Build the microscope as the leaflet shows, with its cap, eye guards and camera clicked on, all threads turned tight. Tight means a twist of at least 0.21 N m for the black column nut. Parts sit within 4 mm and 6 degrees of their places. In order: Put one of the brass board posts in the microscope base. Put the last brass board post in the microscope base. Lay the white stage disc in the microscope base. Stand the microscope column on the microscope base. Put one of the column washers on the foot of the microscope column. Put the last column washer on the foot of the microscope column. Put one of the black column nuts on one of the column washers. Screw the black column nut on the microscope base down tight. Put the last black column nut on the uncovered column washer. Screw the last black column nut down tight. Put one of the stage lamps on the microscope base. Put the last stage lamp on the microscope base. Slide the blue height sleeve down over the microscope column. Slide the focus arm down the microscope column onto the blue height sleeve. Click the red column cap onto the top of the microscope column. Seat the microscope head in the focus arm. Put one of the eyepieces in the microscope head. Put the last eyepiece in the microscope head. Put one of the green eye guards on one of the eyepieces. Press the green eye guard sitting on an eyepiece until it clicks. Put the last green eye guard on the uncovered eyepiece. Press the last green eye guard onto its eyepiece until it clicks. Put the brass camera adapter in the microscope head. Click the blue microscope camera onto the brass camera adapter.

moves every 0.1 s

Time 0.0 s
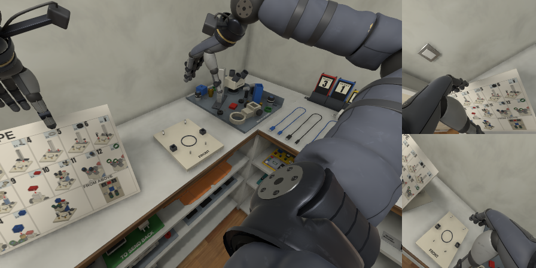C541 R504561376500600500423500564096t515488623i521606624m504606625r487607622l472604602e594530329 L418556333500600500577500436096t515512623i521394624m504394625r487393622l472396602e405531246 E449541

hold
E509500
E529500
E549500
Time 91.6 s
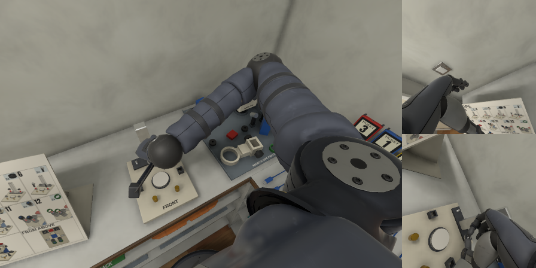C551 R465632328515596522417500556003t518533607i518558608m506544565r490542557l478541552e543567355 L384553298500600500564500423096t515512623i521394624m504394625r487393622l472396602e375539210 E460550

R464528473501500500500
R466525488501499500500
R469521505e475509493
R472516525e490500498
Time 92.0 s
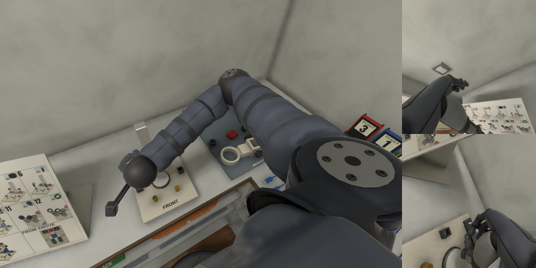C551 R451642325516596523417500555003t518533607i518558608m506544565r490542557l478541552e525575352 L384553298500600500564500423096t515512623i521394624m504394625r487393622l472396602e375539210 E460550

R475513540e500496501
R477511546e502497501
R480510542e499498500
R487513529
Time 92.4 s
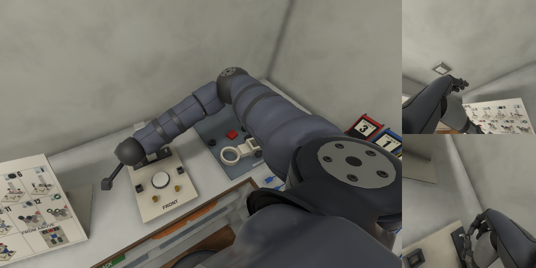C551 R442648343516596523417500555003t518533607i518558608m506544565r490542557l478541552e524574351 L384553298500600500564500423096t515512623i521394624m504394625r487393622l472396602e375539210 E460550

R493515515
R498511505
hold
hold
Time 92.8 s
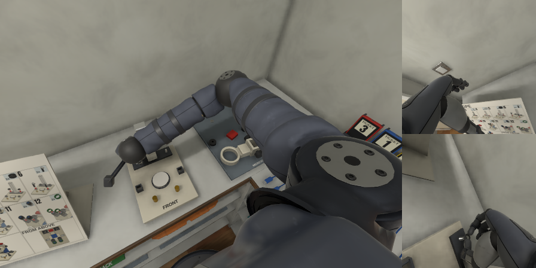C551 R441651345515596523417500555003t518533607i518558608m506544565r490542557l478541552e524576351 L384553298500600500564500423096t515512623i521394624m504394625r487393622l472396602e375539210 E460550

hold
hold
R501502499500501500500t499503498m500501499
R501504498
R500505499
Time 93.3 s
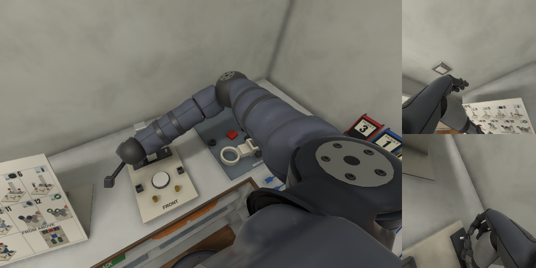C551 R441652345515596523417500556003t518533607i518558608m506545565r490542557l478541552e524577351 L384553298500600500564500423096t515512623i521394624m504394625r487393622l472396602e375539210 E460550

R500505500
R500506500
R500506500
R500506500
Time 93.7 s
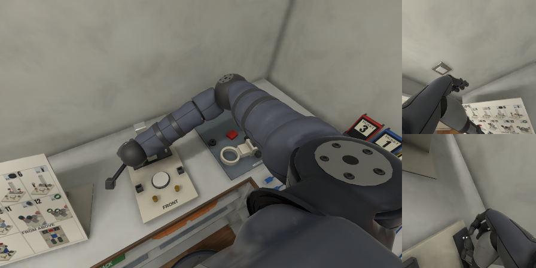C551 R441655345515596523417500556004t517533607i518558608m506545564r490542557l478541552e523578350 L384553298500600500564500423096t515512623i521394624m504394625r487393622l472396602e375539210 E460550

R500505499
hold
hold
hold
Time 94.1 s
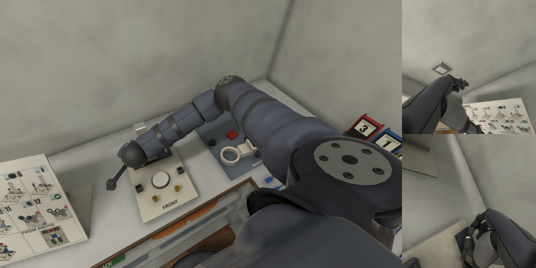C551 R441656345515596523417500556004t517533607i518558609m506545564r490542557l478541552e523579350 L384553298500600500564500423096t515512623i521394624m504394625r487393622l472396602e375539210 E460550

Rt500501499i501497498
Rt501500500i500499500
Rt500498500i500502500
Rt500497500i499503500
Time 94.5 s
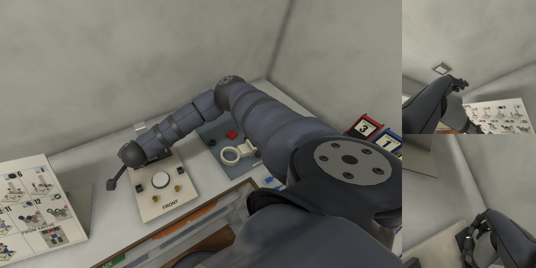C551 R441656344515596523417500556004t518533607i518558609m506545564r490542557l478541552e523579350 L384553298500600500564500423096t515512623i521394624m504394625r487393622l472396602e375539210 E460550

Rt499495500i499507500m500500501r500500501l500500501
Rt500497500i499506500m500499505r500498503l501498503
Rm500499507r500498504l501498503
Ri500502499m500499507r500500502l500500502
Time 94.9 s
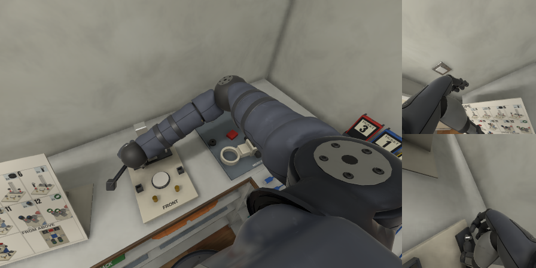C551 R441656344515596523417500556011t517528607i517565609m506544569r490541560l479539555e523579350 L384553298500600500564500423096t515512623i521394624m504394625r487393622l472396602e375539210 E460550

Rr500500502l500500502
Rr500500502
Rm500500501l500500502
Rm500500501r500500502
Ri500499500r500500502l501500502
